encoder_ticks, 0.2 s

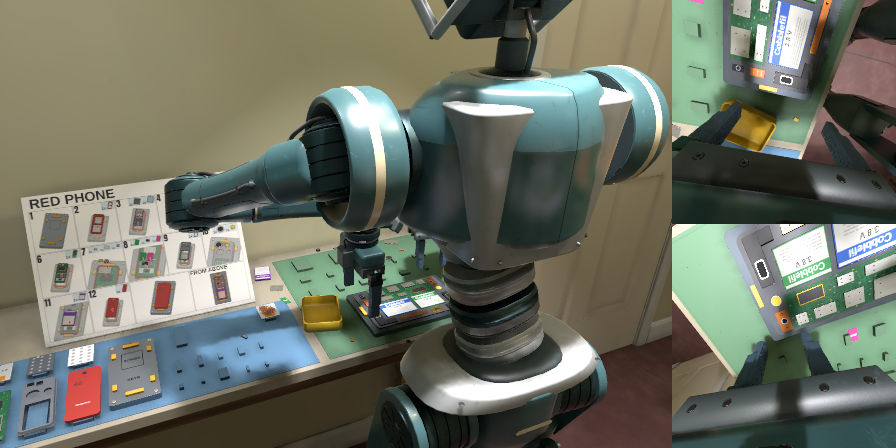R joints 86 34 -122 112 -108 60 -88, 363 -132 57, 1 0 -100, 13 99 0, 47. L joints 62 35 -99 129 57 -86 7, 265 94 81, 0 0 -100, -100 0 0, 110. Torso joints 474. Base. Camera -518 461 656, 84 -34 -44, -37 -93 0
3030,2430,661,3325,821,2734,1045,47,2759,2452,925,3514,2699,1075,2123,110,474,0,0,2048

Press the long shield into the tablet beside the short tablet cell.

3027,2406,695,3197,902,2736,981,47,2759,2452,925,3514,2699,1075,2123,110,474,0,0,2048
